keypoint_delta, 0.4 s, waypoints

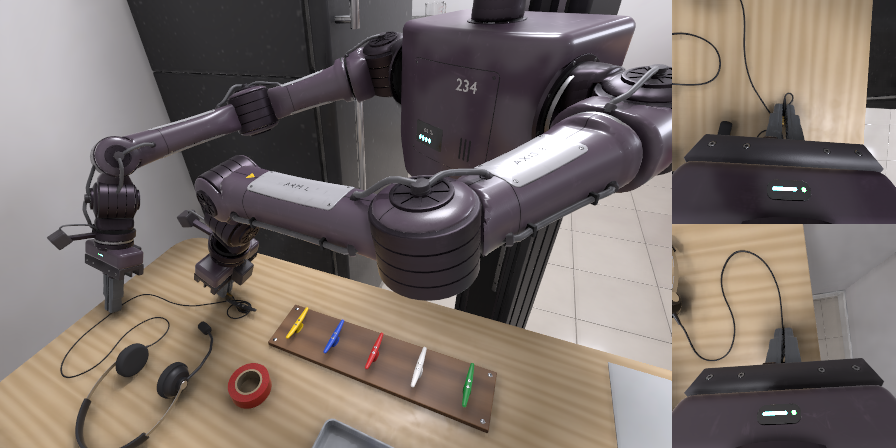R -475 499 476, -22 89 -39, -87 0 50, 2. L -260 494 497, -37 91 21, 50 1 86, 5. Base. Camera 514, -5 58 81, 100 8 0

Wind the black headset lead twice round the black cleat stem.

R500501500503500498495500502 L579498496498500497503500506 B500500500
